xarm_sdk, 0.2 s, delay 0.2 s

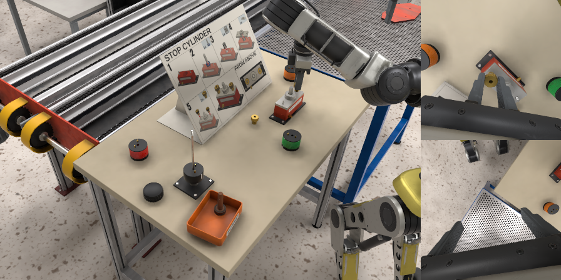R 402 -32 1092, 0 0 -100, 0 100 0, 110. L 391 292 890, 0 1 -100, -96 28 0, 23. Base. Camera -681 773 1699, 72 -12 -68, -17 -99 0
right.set_servo_cartesian([402.0, -32.0, 1092.2, 179.9, 0.0, 180.0])
right.set_gripper_position(850)
left.set_servo_cartesian([390.8, 291.8, 890.3, 179.8, 0.3, -106.5])
left.set_gripper_position(182)
base.move(0.0, 0.0, 0.0)

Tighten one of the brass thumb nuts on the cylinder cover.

right.set_servo_cartesian([401.9, -32.1, 1092.1, 180.0, 0.0, 180.0])
left.set_servo_cartesian([390.8, 291.8, 890.5, 179.8, 0.0, -158.1])
left.set_gripper_position(0)
base.move(-0.2, 0.0, 0.0)
